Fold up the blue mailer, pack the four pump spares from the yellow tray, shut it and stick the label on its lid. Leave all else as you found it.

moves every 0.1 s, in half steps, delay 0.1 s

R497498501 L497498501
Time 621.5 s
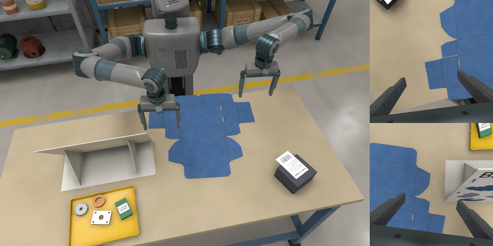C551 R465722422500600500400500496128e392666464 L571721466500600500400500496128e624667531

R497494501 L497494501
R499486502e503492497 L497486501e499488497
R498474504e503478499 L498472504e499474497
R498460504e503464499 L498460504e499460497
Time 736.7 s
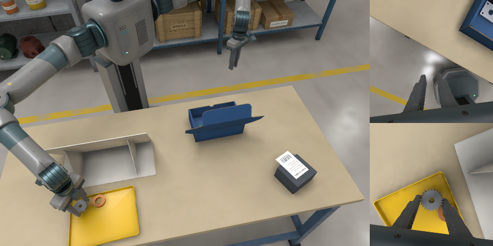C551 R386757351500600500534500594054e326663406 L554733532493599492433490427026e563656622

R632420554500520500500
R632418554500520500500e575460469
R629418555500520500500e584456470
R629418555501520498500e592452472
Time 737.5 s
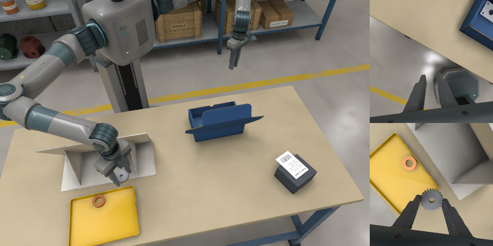C551 R432729369500600500556500583054e352649397 L554733532493599492433490427026e563656622

R627420556500522500500
R619428561500520500500
R611438568501520498500
R602448576501520498500e596460510
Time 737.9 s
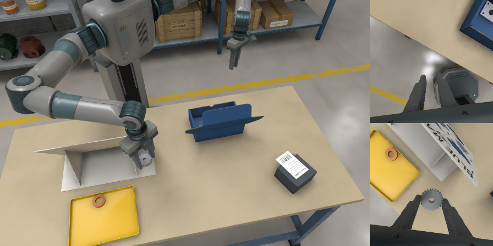C551 R456715379499600500567500574054e372640395 L554733532493599492433490427026e563657622

R595458591501520498500e592460515
R589468606500520500500
R577482624500520500500
R563496637500520500500
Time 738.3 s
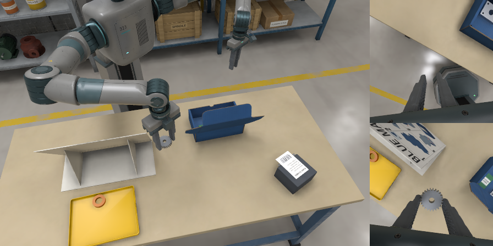C551 R476707397500600500577500564054e393631399 L554733532493599492433490427026e563656622

R552512645501520498500
R549524648501520498500e582484525
R556534643501520498500e594486532
R567540635502520501500
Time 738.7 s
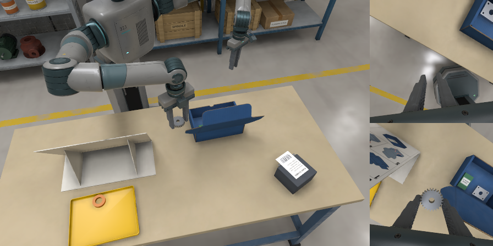C551 R486710423500600499585500553054e407627403 L554733532493599492433490427026e563657622

R579544621502520501500
R588548607503522499500
R596554596501522498500
R605558587501520498500
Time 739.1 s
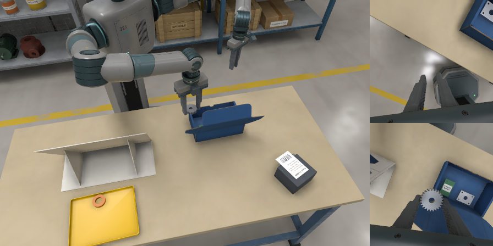C551 R501718444499600500591501542054e429630412 L555734532493599492433490427026e563657622

R614560580499520497500
R622562573499520497500
R626564571499520497500e621558591
R627564572499520497500
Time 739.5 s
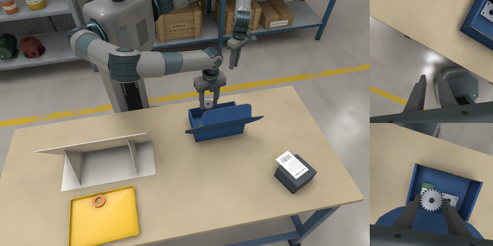C551 R522730459499600500596501530054e452639426 L555734532493599492433490427026e563657622

R608572561499518497500
R571588542499512497500
R534604518
R506614501
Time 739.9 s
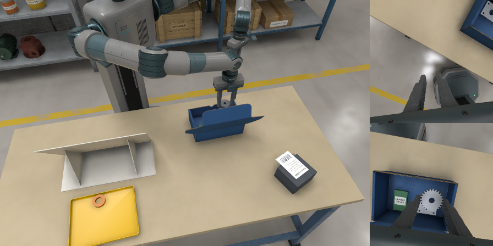C551 R540742469498600500598501520054e465648438 L555734532493599492433489427026e563657622

R497606494
R494588494
R495562497
R496538500
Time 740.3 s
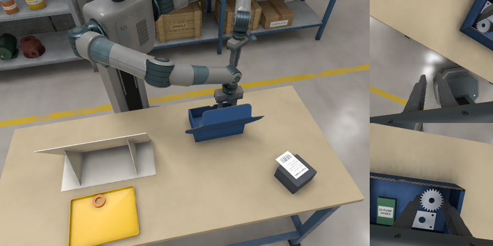C551 R541761469499600500598501520054e467661440 L554733532493599492433490427026e563657621

R496518498
R496506498
hold
hold
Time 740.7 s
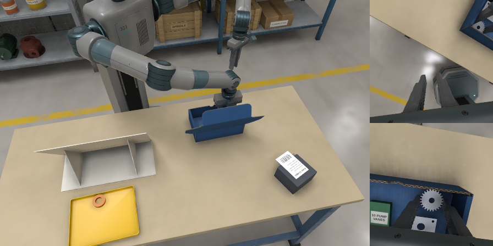C551 R541767469500600500598500520054e468665440 L555734532493599492433489427026e563657622

hold
hold
R496498500
R494498499
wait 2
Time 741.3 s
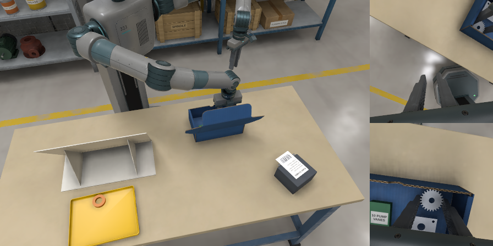C551 R540767469500600500598500520054e468664440 L555734532493599492433489427026e563657622

hold
R496500498500500500510
R496500498500500500509
hold
R497498501
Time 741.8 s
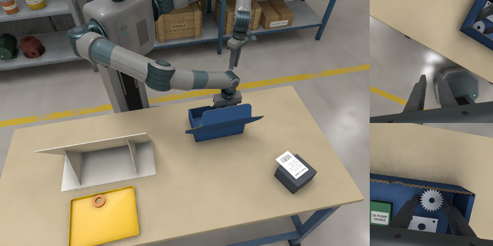C551 R540767469500600500598500520063e467665440 L555734532493599492433489427026e563657622

R497494501
R497468501
R497434501
R501400503
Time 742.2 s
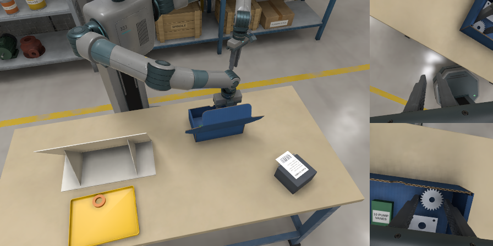C551 R540763469500600500598500520063e467661439 L555734532493599492433489427026e563657622

R501380503
R483378493
R457386475
R420406451500498500500
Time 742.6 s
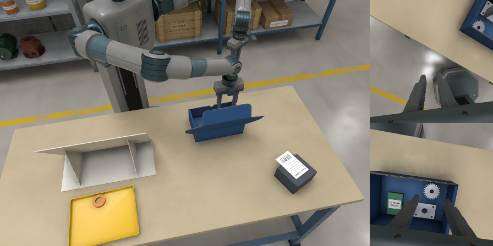C551 R539744468500600500598500520063e465651438 L555734532493599492433489427026e563657622

R391424431e408430417
R374434422502496501500e393436412
R370436420502496501500
R374434422501496503500
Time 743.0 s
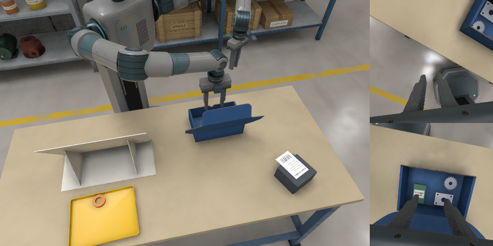C551 R521730456501600500598499522063e449637424 L554733532493599492433489427026e563657622

R380436423501496503500
R390440422501496503500
R400444420
R404446408499496502500
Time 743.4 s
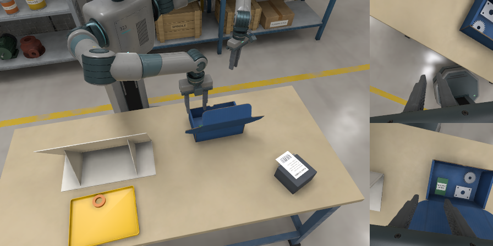C551 R500719442501600500597499524063e427629411 L555734532493599492433489427026e563656622

R409446393499496502500e388484464
R430450371499496502500e402494471
R453456353501496503500e424508476
R455476345501496503500e435520477
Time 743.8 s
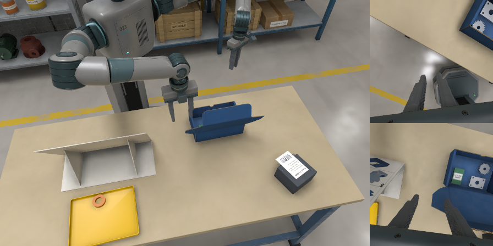C551 R486710422501600500596499526063e406626403 L554733532493599492433489427026e563657622

R442498349
R424520374497496501500
R412532401498496499500
R401542423498496499500
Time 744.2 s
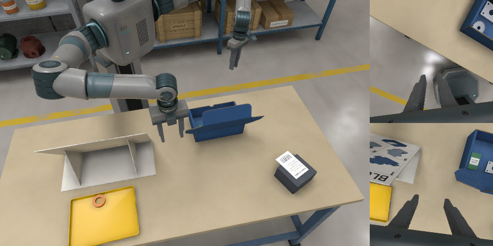C551 R474711395500600501596500529063e389632398 L555734532493599492433489427026e563657622

R395548433
R385554439497496501500e404538490
R376560444e396540495
R370564447500496500500e389544500
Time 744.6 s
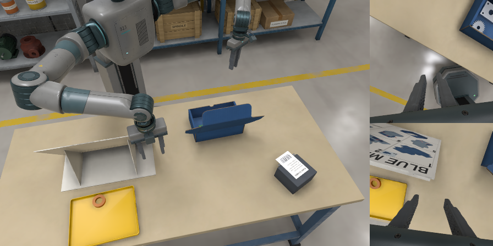C551 R454720383500600500595500531063e370639396 L554734532493599492433489427026e563657622

R365566447500496500500e391548506
R363566446e392552511
R366566445499496502500e399550517
R366568445e406548520
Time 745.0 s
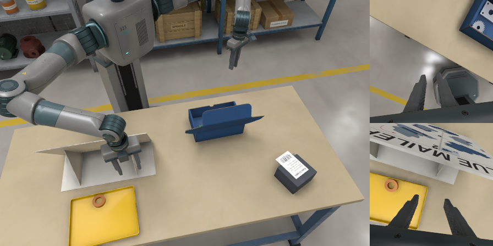C551 R433731374501600500594499533063e354646397 L554733532493599492433490427026e563657622

R366566445499496502500e410544525
R369564449e415546528
R377560451500496500500e424552528
R401548461e445538523
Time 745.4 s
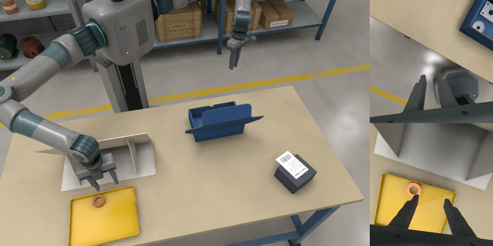C551 R409743365500600500594500535063e337654401 L554733532493599492433490427026e563657622

R429534472e467524515
R462516487
R484506496
hold
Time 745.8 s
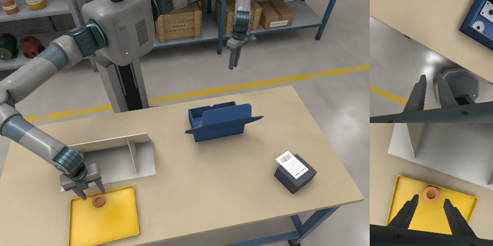C551 R397750360500600501593499536063e328660405 L554733532493599492433490427026e563657622

hold
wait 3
R503496504
hold
hold
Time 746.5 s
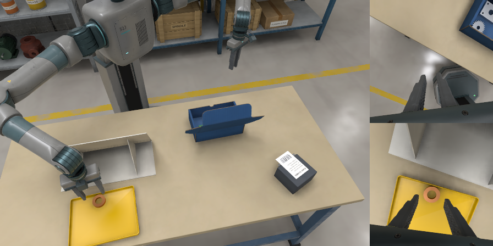C551 R397750360500600500593500536063e328660405 L554733532493599492433490427026e563657622

hold
R501508503500500500512
R499524502
R499550502498498499500
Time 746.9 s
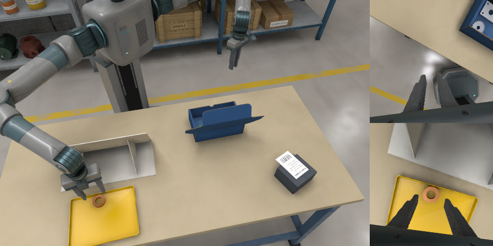C551 R397750360500600500593500536076e328660405 L554733532493599492433490427026e563657622

R500568500
R500568500
R500556500
R499538502
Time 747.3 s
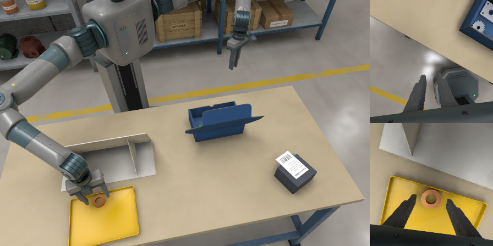C551 R397762359500600500593500537075e331663404 L554733532493599492433490427026e563657622

R498524504
R499512502
R499504502
hold
